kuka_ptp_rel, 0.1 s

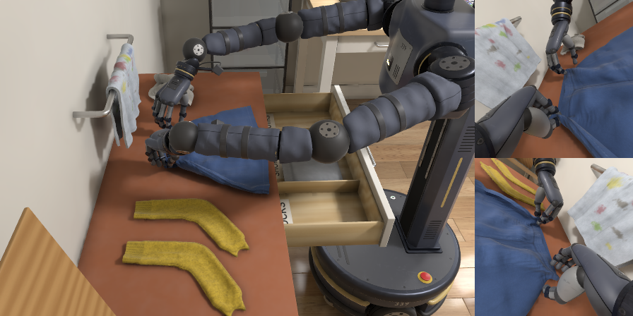R joints 79 4 -75 32 98 -50 -38, 743 10 778, 8 11 -99, 57 81 13, 42, tips 15 18 124, 21 75 125, 4 76 125, -12 76 121, -27 78 109. L joints 76 25 -69 38 110 -57 -59, 743 185 780, 11 -17 -98, -54 82 -20, 0, tips 15 -38 123, 21 -50 125, 4 -47 125, -13 -47 122, -28 -49 110. Torso joints 533. Base. Camera 573 1121 1550, -1 -77 -63, -100 1 0

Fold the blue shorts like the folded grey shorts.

R: PTP_REL {A1 0.54, A2 0.87, A3 -0.12, A4 1.72, A5 -0.44, A6 -0.43, A7 1.40}
R: GRIP(40.0)
R: SET_thumb({thumb_x 0.1, thumb_y 2.7, thumb_z 0.0})
R: SET_index({index_x 0.0, index_y -0.9, index_z 0.0})
R: SET_middle({middle_x 0.1, middle_y -1.3, middle_z -0.1})
R: SET_ring({ring_x 0.0, ring_y -1.1, ring_z 0.0})
L: PTP_REL {A1 -0.01, A2 0.07, A3 -0.03, A4 0.16, A5 -0.03, A6 0.05, A7 0.10}
